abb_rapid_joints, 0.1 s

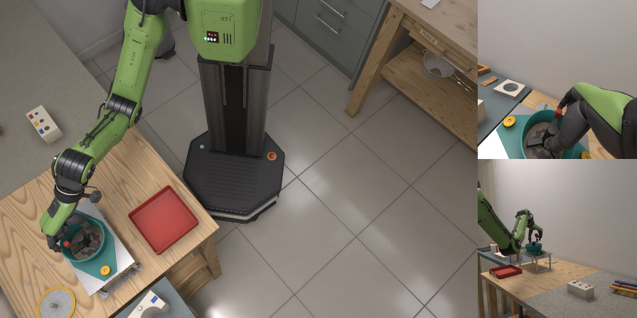R joints 30 17 96 -85 43, 637 -299 198, 22 14 -96, 75 -66 8, 41, tips 15 8 125, 15 85 126, 6 43 74, -10 40 66. Torso joints 817. Base. Camera 808 159 1166, -43 -7 -90, -15 99 -1
MoveAbsJ [30.1,16.8,95.6,-85.2,42.6], vmax, fine, tool0;
g_MoveTo 41.2;
Set_thumb [14.7,8.0,124.7];
Set_index [14.7,85.2,125.6];
Set_middle [6.0,43.3,74.3];
Set_ring [-10.1,40.2,66.0];
Set_torso [816.7];
Set_base [0.0,0.0,0.0];

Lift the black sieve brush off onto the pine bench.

MoveAbsJ [29.3,16.8,94.8,-83.6,42.6], vmax, fine, tool0;
g_MoveTo 41.0;
Set_thumb [14.7,8.3,124.8];
Set_index [14.6,85.3,125.5];
Set_middle [6.0,43.5,74.2];
Set_ring [-10.1,40.2,66.1];
